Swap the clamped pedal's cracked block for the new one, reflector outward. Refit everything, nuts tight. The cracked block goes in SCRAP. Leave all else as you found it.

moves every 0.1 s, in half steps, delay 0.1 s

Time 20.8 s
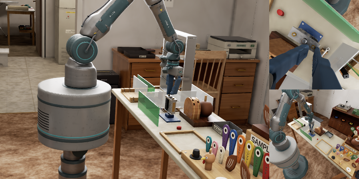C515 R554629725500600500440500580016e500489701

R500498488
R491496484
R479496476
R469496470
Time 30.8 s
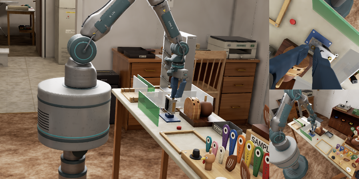C515 R559629710500600500440500580016e503489694

R478498474
R470496471
R468496472
R476498484
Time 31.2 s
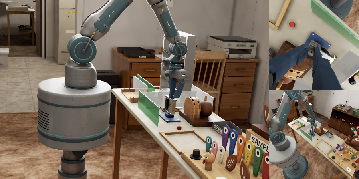C515 R556629708500600501440499580016e501487692

R490498500
R507498515
R521498522
R527498523
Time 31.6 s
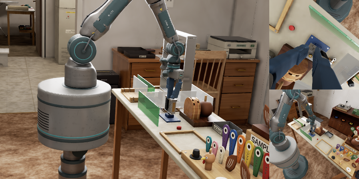C515 R554628707500600500440500580016e501486692

R526498517
R515498505
R505498493
R491496484
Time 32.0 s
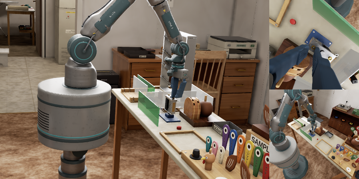C515 R559629710499600500440500580016e503489694

R479496476
R469496470
R467496468
R476498484
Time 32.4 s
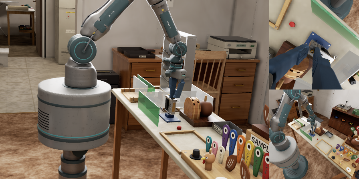C515 R555629708500600501440499580016e502487692

R490498500
R508498517
R521498522
R527498521
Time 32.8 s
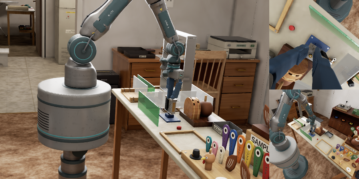C515 R554628707500600500440500580016e501486692

R524498518
R513498512
hold
hold
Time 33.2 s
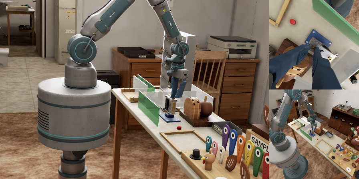C515 R559629711500600500440500580016e503489694

hold
R501496494
R500496488
R490498482
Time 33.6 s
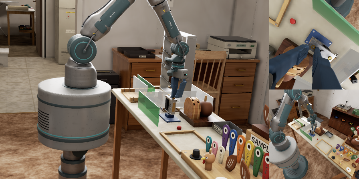C515 R559629710500600500440500580016e503489694

R479498476
R470498471
R468498472
R476498484
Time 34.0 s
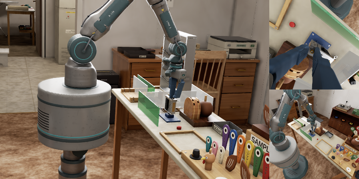C515 R556628708500600501440500580016e501487692

R490498500
R509498516
R523498524
R525498523
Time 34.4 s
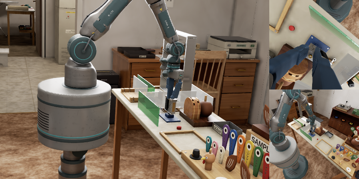C515 R554629707500600500440500580016e501486692

R524498518
R515496505
R507498494
R491498484
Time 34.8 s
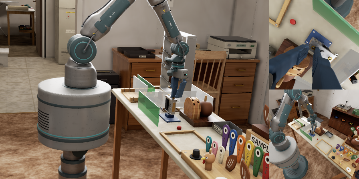C515 R559629710499600500440500580016e503489694

R478498474
R469496468
R470496471
R476498484
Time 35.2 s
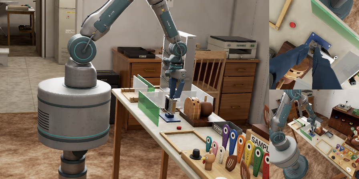C515 R555628708500600500440500580016e501487692

R490498502
R508498517
R521498524
R527498523
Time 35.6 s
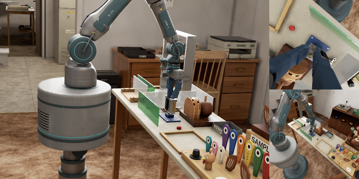C515 R553628706500600500440500580016e501486692

R524498518
R515498505
R507498493
R491496484
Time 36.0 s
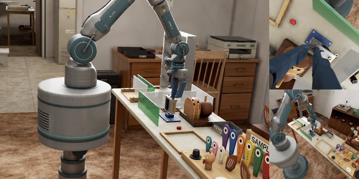C515 R559629710500600500440500580016e503489694

R479496476
R470498471
R468498472
R479498488
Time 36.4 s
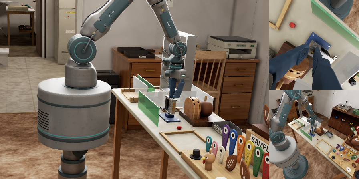C515 R555629707500600500440500580016e502487692

R492496502
R508498517
R519498523
R525498523
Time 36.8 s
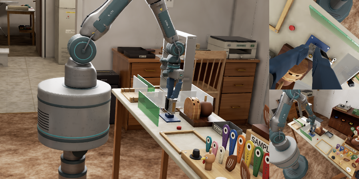C515 R553628706500600500440500580016e501486692

R524498520
R514498509
hold
hold
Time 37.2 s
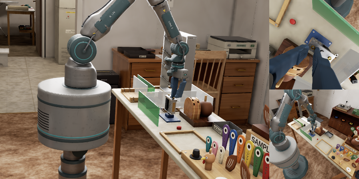C515 R559629711500600500440500580016e503489694

R496496501
hold
hold
R498484500500500500520
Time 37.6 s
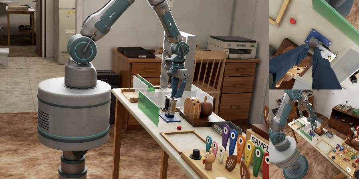C515 R559629711500600500440500580016e503489694

R498470498500498500500
R494454499500490500500
R492448502502478500500
R487462505503456504500
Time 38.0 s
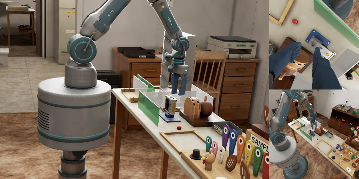C515 R559622711500600500436500577036e500486693

R483484506503436505500
R481498506503426505500
R479500506503422505500
R476500505502420508500
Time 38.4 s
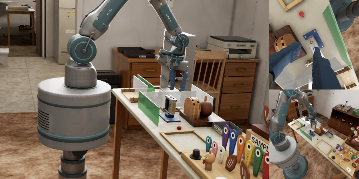C515 R555619712496600502408496538036e497484692

R478502504502420508500
R480508504499426506500
R482518504499436506500
R488538502499458504500
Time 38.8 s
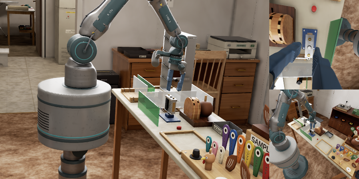C515 R551620713491600498402491482036e497484694

R494554501500480502500
R498548500500494500500
R500530502
R500512502
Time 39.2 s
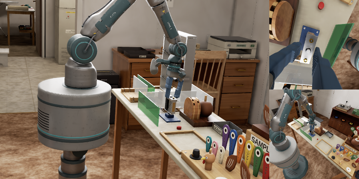C515 R551631713490599496406489468036e503490697

hold
hold
R498498500500500500491
hold
hold
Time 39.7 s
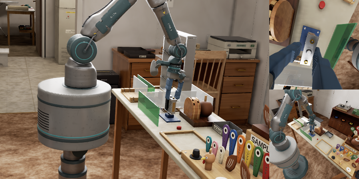C515 R551632714490599497406489468036e504491697

hold
R496496499
R496492499
R498488500
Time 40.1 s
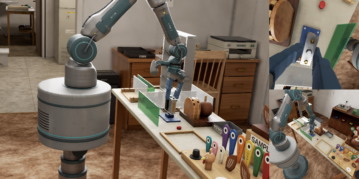C515 R551632714490599497406489468029e504491697

R498488500
R498494500500500500497
R498496500
hold
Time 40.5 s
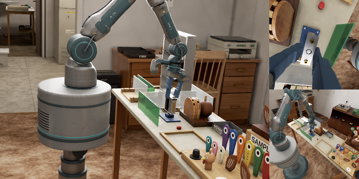C515 R551630714490599497406489468029e504490697

hold
hold
R498488500
R498476498
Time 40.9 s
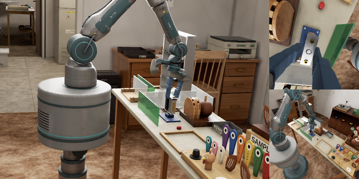C515 R551630714490599496406489468029e504490697

R497458496
R498448490
R502456471
R505474452
